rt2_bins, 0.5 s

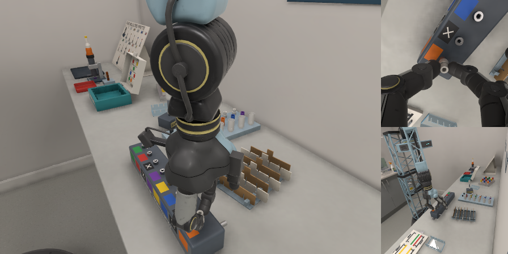R 542 -328 93, 4 4 -100, 81 59 6, 7, tips 0 -17 175, 30 95 176, 0 13 177, -30 95 176. Base. Camera 405 -584 434, 37 78 -50, 90 -44 -2

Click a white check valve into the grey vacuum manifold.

0 128 128 123 128 128 128 255 128 126 129 128 137 124 128 131 129 128 137 124 128 128 128
